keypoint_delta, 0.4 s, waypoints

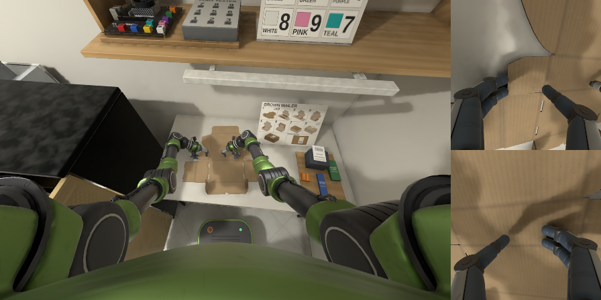R 35 926 489, -13 99 0, 99 13 2, 52, tips 0 -36 145, 12 34 146, -12 33 146. L -164 923 486, 26 96 1, 96 -26 1, 54, tips 0 35 145, 12 -36 147, -12 -36 147. Base. Head 0 60. Camera 950, 0 87 50, 100 0 0

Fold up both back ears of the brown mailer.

R502505499493498500502500500t500500500i500503502m500503501 L510479499489503499513497499t500500500i500501499m500501499 B500500500 E496500
